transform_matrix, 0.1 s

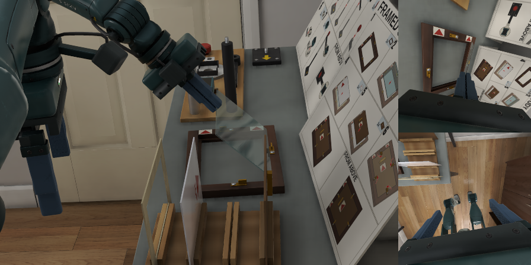R 339 -96 1054, 0 0 -100, 0 -100 0, 110. L 556 322 913, 63 -14 -76, 76 -10 64, 1. Base. Camera 461 -725 1415, 5 88 -47, 99 -11 -9
right matrix: 1.000 0.000 0.000 0.339 0.000 -1.000 0.000 -0.096 0.000 0.000 -1.000 1.054; gripper: 0.110
left matrix: 0.168 0.758 0.630 0.556 0.985 -0.105 -0.138 0.322 -0.039 0.643 -0.765 0.913; gripper: 0.001
base: 0.000 0.000 0.000

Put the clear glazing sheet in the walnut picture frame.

right matrix: 1.000 0.000 -0.001 0.339 0.000 -1.000 0.000 -0.095 -0.001 0.000 -1.000 1.054
left matrix: 0.168 0.762 0.626 0.557 0.985 -0.102 -0.141 0.322 -0.044 0.640 -0.767 0.906; gripper: 0.000
